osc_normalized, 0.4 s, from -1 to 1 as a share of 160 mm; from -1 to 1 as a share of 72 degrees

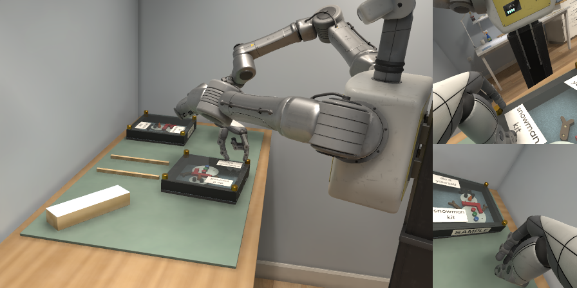R 698 -416 121, 0 0 -100, 89 -46 0, 5, tips 17 40 134, 25 61 135, 7 62 136, -11 43 72. L 498 -153 72, -21 16 -96, 96 23 -17, 25, tips 14 -25 133, 16 -86 136, 7 -47 80, -11 -44 71. Base. Camera -94 1113 635, 44 -83 -35, -87 -48 6

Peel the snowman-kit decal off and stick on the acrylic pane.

[0.000, 0.000, 0.000, 0.000, 0.000, 0.000, 0.89, 0.000, 0.000, 0.000, 0.000, 0.000, 0.000, 0.000, 0.000, 0.000, 0.000, 0.000, 0.000, 0.000, 0.000, 0.000, 0.000, 0.000, 0.000, -0.10, 0.000, 0.028, -0.005, 0.000, 0.000, 0.000, 0.000, 0.000, 0.000, 0.000, 0.000, 0.000, 0.000, 0.000, 0.000]
